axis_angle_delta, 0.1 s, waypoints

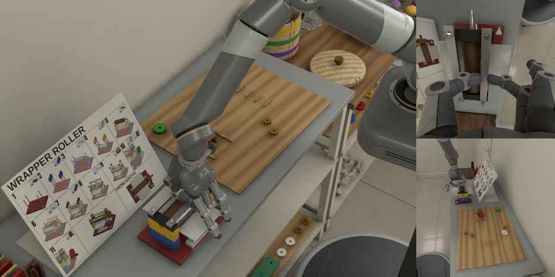R 490 410 127, 7 -1 -100, -99 15 -7, 8, tips 0 -19 158, 30 95 176, 0 13 160, -30 108 170. Base. Camera -48 1265 1397, 34 -61 -71, -88 -47 -2

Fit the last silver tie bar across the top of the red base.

position: 0.0 0.0 -0.2; rotation: 0.60 0.80 0.02 0.6; gripper: 0.0; thumb: 0.0 0.1 0.0; index: 0.0 0.0 0.0; middle: 0.0 -0.1 0.0; ring: 0.0 0.1 0.0
base: 0.0 0.0 0.0
